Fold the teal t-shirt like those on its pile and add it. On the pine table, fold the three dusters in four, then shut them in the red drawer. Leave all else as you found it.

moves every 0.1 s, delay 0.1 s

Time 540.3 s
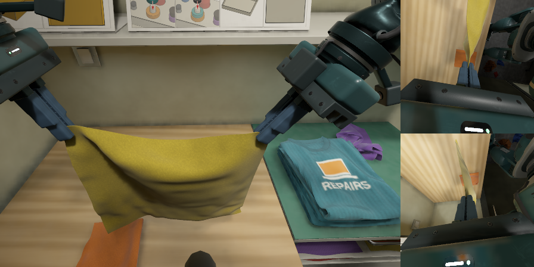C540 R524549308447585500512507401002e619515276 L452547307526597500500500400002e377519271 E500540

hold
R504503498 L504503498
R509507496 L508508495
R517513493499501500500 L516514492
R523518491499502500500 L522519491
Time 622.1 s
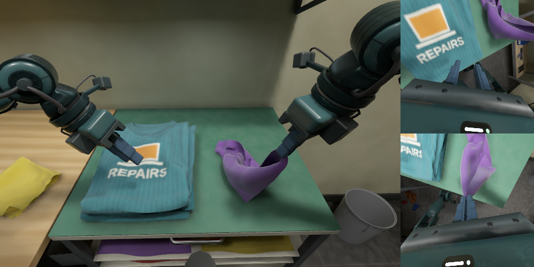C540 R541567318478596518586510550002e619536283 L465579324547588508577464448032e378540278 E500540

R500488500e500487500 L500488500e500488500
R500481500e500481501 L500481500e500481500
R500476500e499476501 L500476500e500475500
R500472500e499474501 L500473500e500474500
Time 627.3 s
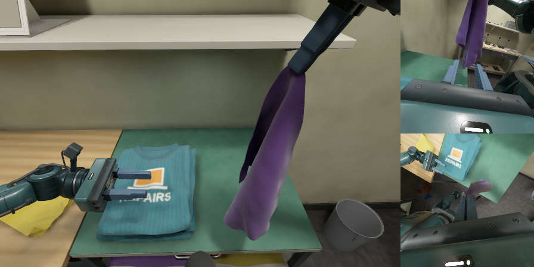C540 R534525315467593516575515565002e609519290 L472591317600503499499500400038e375568260 E500540

hold
hold
hold
hold
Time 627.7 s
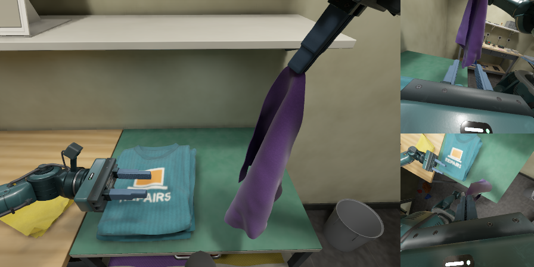C540 R534525315467593516575515565002e609519290 L472591317600504499499500400038e375568260 E500540

hold
hold
hold
hold
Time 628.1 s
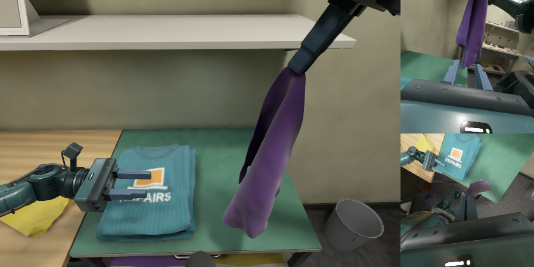C540 R534525315467593516575515565002e609519290 L472591317600504499499500400038e375568260 E500540

hold
hold
hold
hold
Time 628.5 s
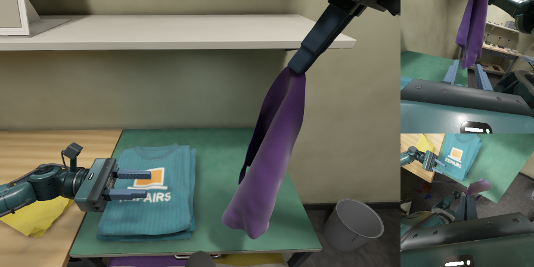C540 R534525315467593516575515565002e609519290 L472591317600504499499500400038e375568260 E500540

hold
hold
hold
hold
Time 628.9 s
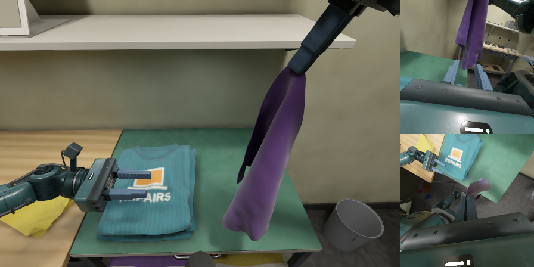C540 R534525315467593516575515565002e609519290 L472591317600504499499500400038e375568260 E500540

hold
hold
hold
hold
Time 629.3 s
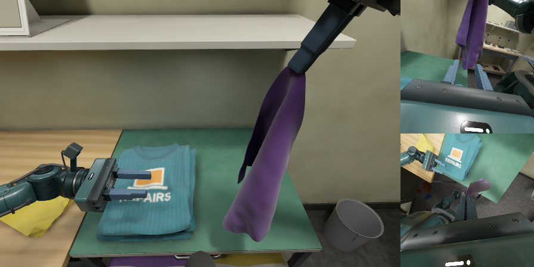C540 R534525315467593516575515565002e609519290 L472591317600504499499500400038e375568260 E500540

hold
hold
hold
hold
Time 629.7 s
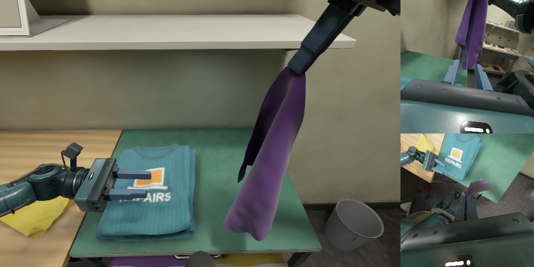C540 R534525315467593516575515565002e609519290 L472591317600504499499500400038e375568260 E500540

hold
hold
hold
hold
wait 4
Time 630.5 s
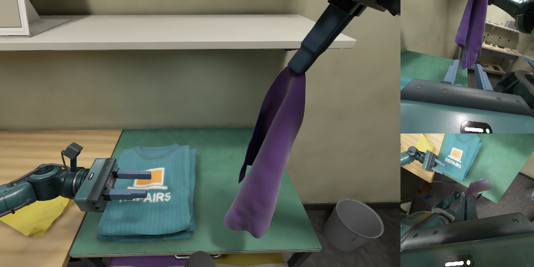C540 R534525315467593516575515565002e609519290 L472591317600504499499500400038e375568260 E500540

hold
hold
hold
hold
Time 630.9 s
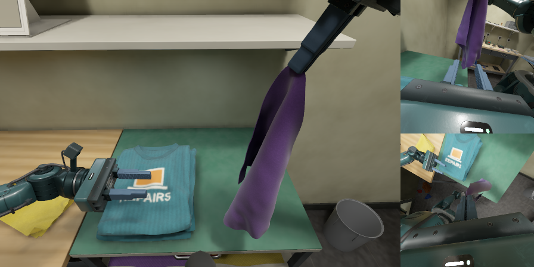C540 R534525315467593516575515565002e609519290 L472591317600504499499500400038e375568260 E500540

hold
hold
hold
hold
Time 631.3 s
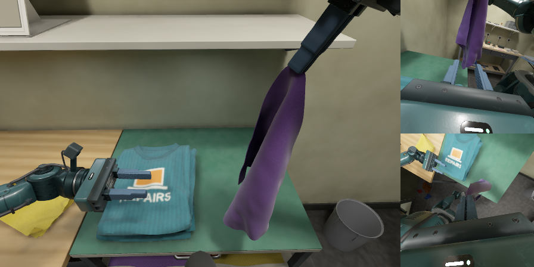C540 R534525315467593516575515565002e609519290 L472591317600504499499500400038e375568260 E500540

hold
hold
hold
hold
L506500500500499500500
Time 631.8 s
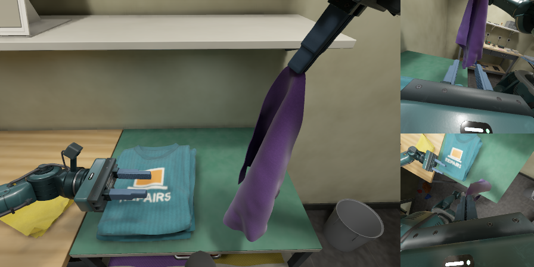C540 R534525315467593516575515565002e609519290 L472591317600504499499500400038e375568260 E500540

L513500499500498500500
L524500498500496500500
L534500498500494500497
L536500499500493500500
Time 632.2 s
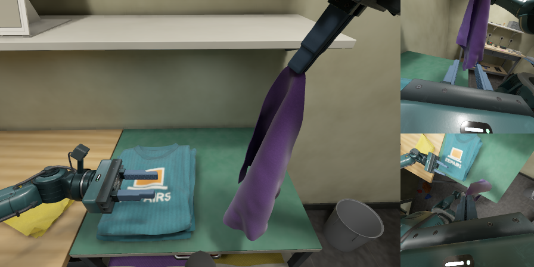C540 R534525315467593516575515565002e609519290 L479591317600504503503500400038e376570261 E500540

L535501499500492500497
L534501499500492500500
L532500500500493500500
L530500501500493500500
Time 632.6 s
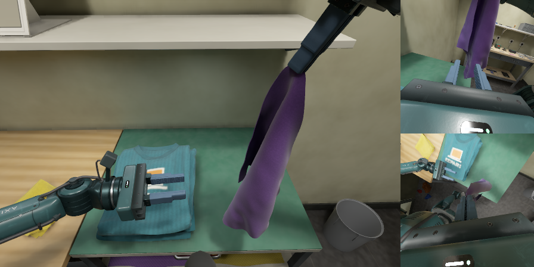C540 R534525315467593516575515565002e609519290 L494592316599504514514500401033e381577265 E500540

L527500501500493500497
L525500501500494500500
L524500501500495500500
L523500501
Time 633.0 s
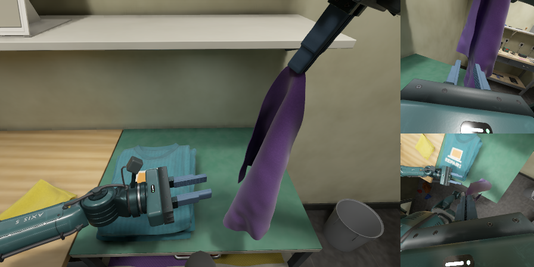C540 R534525315467593516575515565002e609519290 L507592317597503524524500403030e387582270 E500540

L522500501
L520500503
L519500504
L518500504
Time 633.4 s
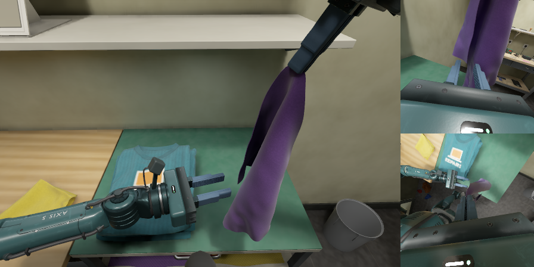C540 R534525315467593516575515565002e609519290 L517592318596503526526500403030e394584277 E500540

L517500505
L515500505
L514500505
L509500505
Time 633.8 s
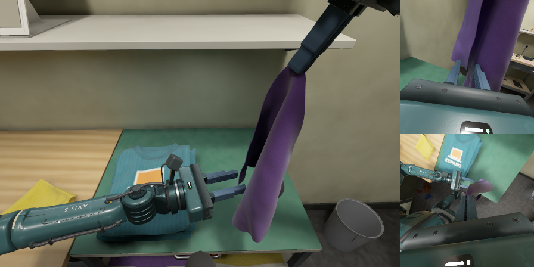C540 R534525315467593516575515565002e609519290 L525592320596503526526500403030e400585283 E500540

L505500503
L502500501
hold
hold
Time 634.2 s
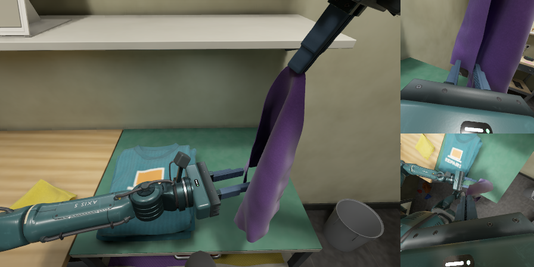C540 R534525315467593516575515565002e609519290 L527592321596503526526500403030e403585285 E500540

hold
hold
hold
hold
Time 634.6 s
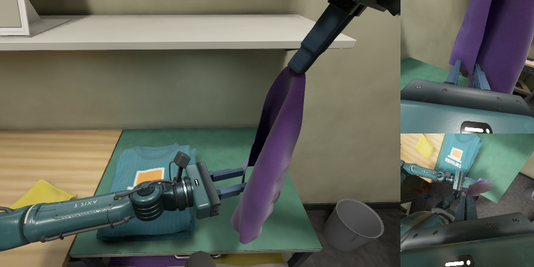C540 R534525315467593516575515565002e609519290 L527592321596503526526500403030e403585286 E500540

hold
hold
hold
hold
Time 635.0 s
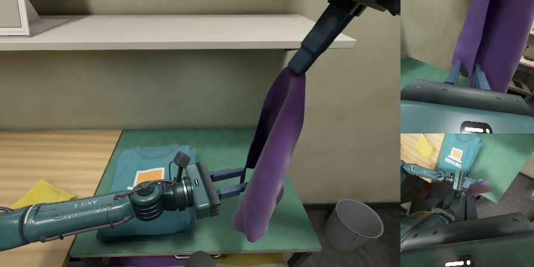C540 R534525315467593516575515565002e609519290 L527592321596503526526500403030e403585286 E500540

hold
hold
hold
hold
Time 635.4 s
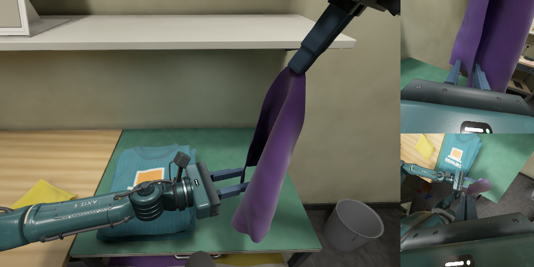C540 R534525315467593516575515565002e609519290 L527592321596503526526500403030e403585285 E500540

hold
hold
hold
hold
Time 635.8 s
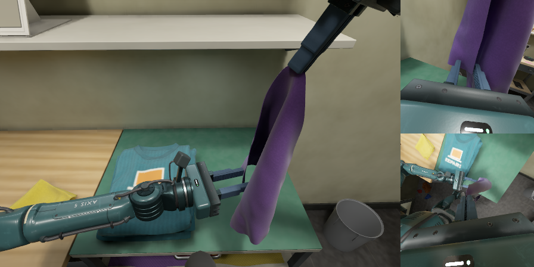C540 R534525315467593516575515565002e609519290 L527592321596503526526500403030e403585285 E500540

hold
hold
hold
hold
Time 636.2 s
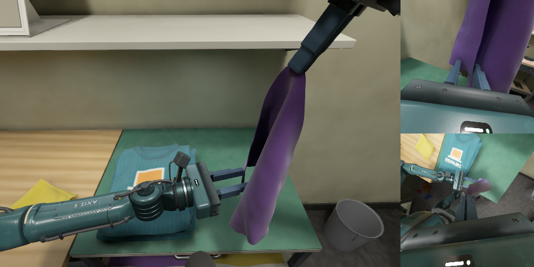C540 R534525315467593516575515565002e609519290 L527592321596503526526500403030e403585285 E500540

hold
hold
hold
hold
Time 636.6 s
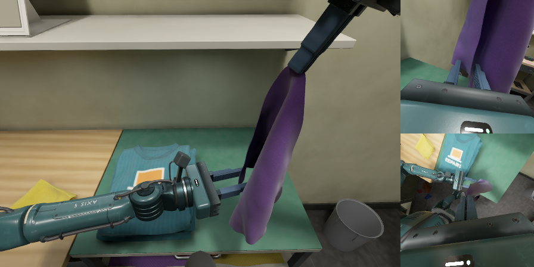C540 R534525315467593516575515565002e609519290 L527592321596503526526500403030e403585285 E500540

hold
hold
hold
hold
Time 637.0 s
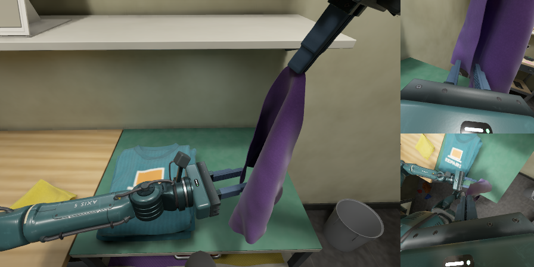C540 R534525315467593516575515565002e609519290 L527592321596503526526500403030e403585285 E500540

hold
hold
hold
hold
hold
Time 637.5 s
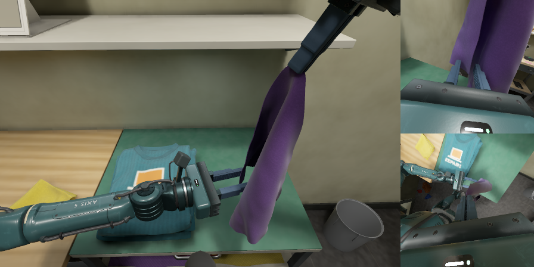C540 R534525315467593516575515565002e609519290 L527592321596503526526500403030e403585285 E500540

hold
hold
hold
hold
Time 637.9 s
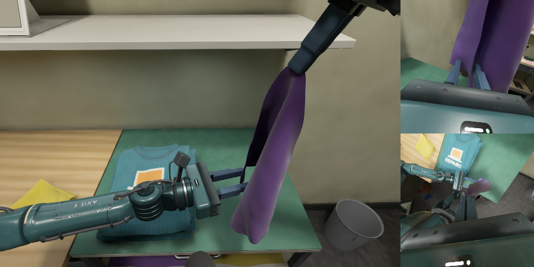C540 R534525315467593516575515565002e609519290 L527592321596503526526500403030e403585285 E500540

hold
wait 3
L500500500499500500497
hold
hold
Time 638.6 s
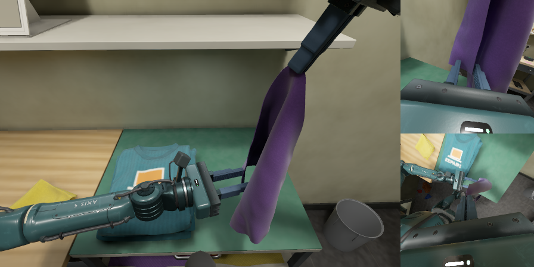C540 R534525315467593516575515565002e609519290 L527592321596504526526500403030e403584286 E500540

hold
L500500501500500500490
L500500502500500500490
L500500502500500500492
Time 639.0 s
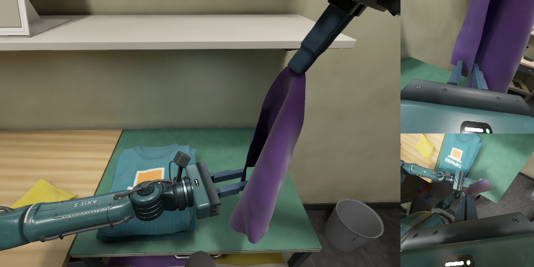C540 R534525315467593516575515565002e609519290 L527592321596504526526500403019e403584286 E500540

L500500502
L500500502500500500495
L500500502
hold
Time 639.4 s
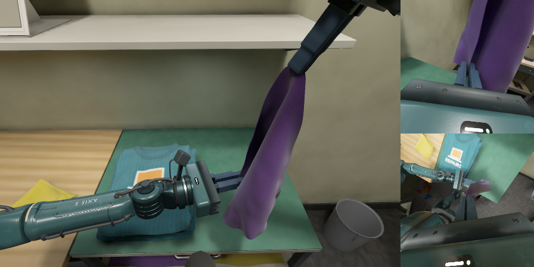C540 R534525315467593516575515565002e609519290 L527592322596504526526499403002e403584286 E500540

L500500501
L500500501500500500495
hold
hold
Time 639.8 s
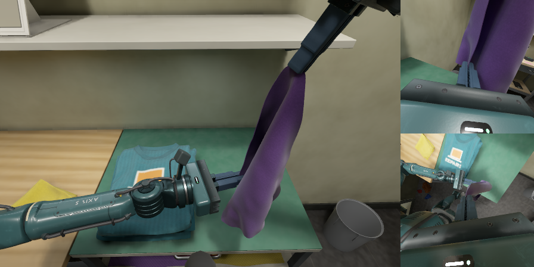C540 R534525315467593516575515565002e609519290 L527592323596504526526499403002e403584286 E500540

hold
hold
hold
hold
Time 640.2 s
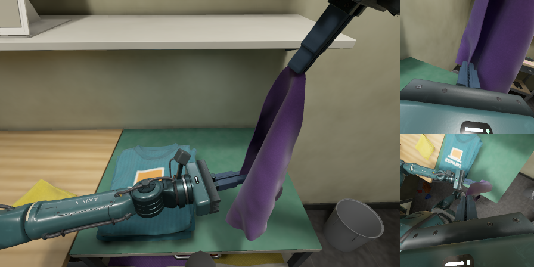C540 R534525315467593516575515565002e609519290 L527592323596504526526499403002e403584286 E500540

hold
hold
hold
hold
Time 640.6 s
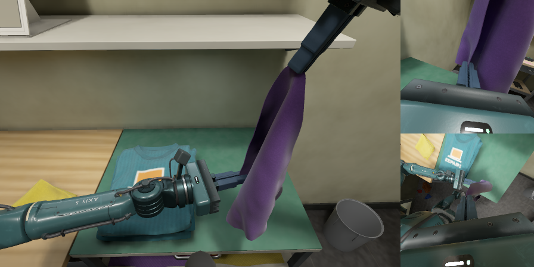C540 R534525315467593516575515565002e609519290 L527592323596504526526499403002e403584286 E500540

hold
hold
hold
hold
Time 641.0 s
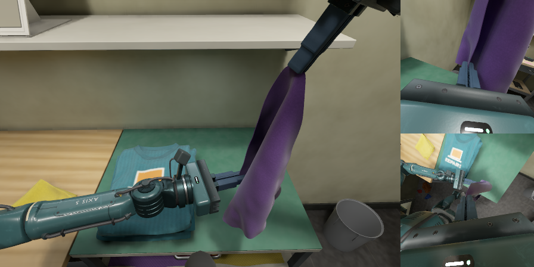C540 R534525315467593516575515565002e609519290 L527592323596504526526499403002e403584286 E500540

hold
hold
hold
hold
hold
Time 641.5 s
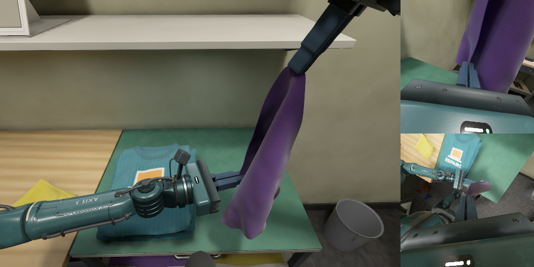C540 R534525315467593516575515565002e609519290 L527592323596504526526499403002e403584286 E500540

hold
hold
hold
hold
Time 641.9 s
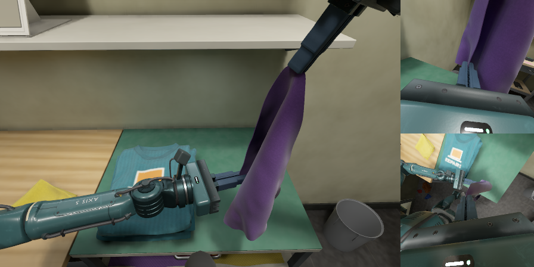C540 R534525315467593516575515565002e609519290 L527592323596504526526499403002e403584286 E500540

hold
hold
hold
R500500500500499501500 L497498499500500502500
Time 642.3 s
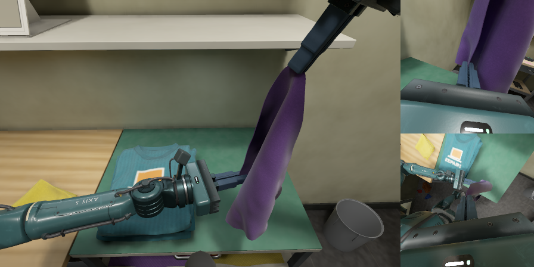C540 R534525315467593516575515565002e609519290 L527592323596504526526499403002e403584286 E500540

R500500499501497501500 L493496498500501504500
R501502498502494501500 L487493496499503507500
R501503497502492501500 L481490494498504511500
R501503497502491501500e505503496 L477488494498504513500
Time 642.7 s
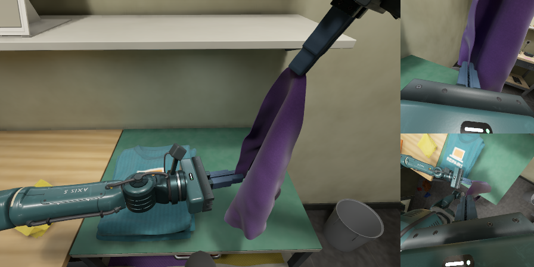C540 R534526315465592516570515570002e610520290 L523589321596512524524501403002e399575290 E500540

R500504498502491502500 L477488495498504513500
R500504497502491502500 L478488494498504512500
R501505497502491501500 L478488494498504512500
R501506497502491501500 L478487494498504513500
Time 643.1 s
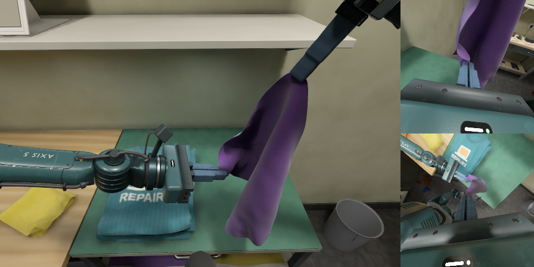C540 R534527313461591514560514579002e612522289 L513584319594530518518502402002e392546294 E500540

R500505497502491502500 L479487495498504513500
R501505498502491502500 L480487495498504512500
R501506498502492501500 L480486494498504512500
R500507497502492501500 L479485494498504513500
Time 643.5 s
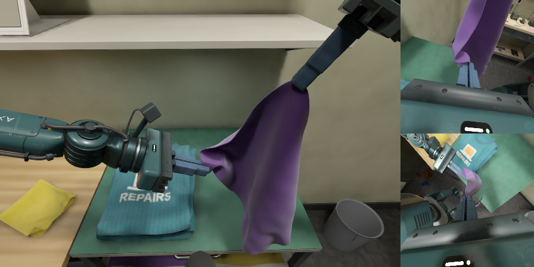C540 R534530312457590511548512587002e613525288 L503577317587547512513501401002e391520290 E500540

R500507497503491502500 L480485494498503514500e514446478
R501507497503491502500 L480485494498503514500e516449476
R501508497502492502500 L480484494499503514500e514459474
R500508498502493502500 L480484495499503514500e507471475
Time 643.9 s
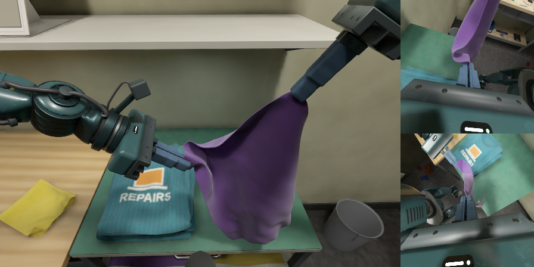C540 R534533311454588509536509593002e615529287 L494571314577564507508501400002e396497280 E500540

R500509498502492502500 L480484495499502514500e504479477
R500510498502492502500 L480483495499502515500e503482479
R500510497503492502500 L481483495499503515500e504484480
R500510497503492502500 L481482495500503514500e504486481
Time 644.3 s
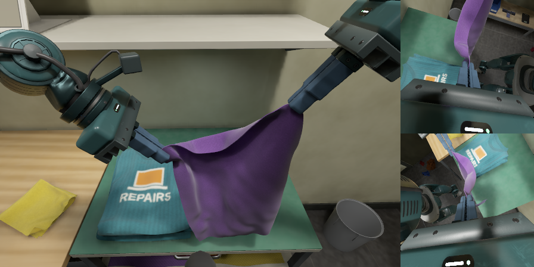C540 R534537310450586506524507597002e617533285 L485563312561579504505501400002e398487269 E500540

R500511498502492502500 L481481495500502514500e503489483
R500512498502492502500 L481480495499502514500e502492487
R500512497502492502500 L481481495499502514500e502495490
R500512498502492502500 L482480495499502514500e502496492
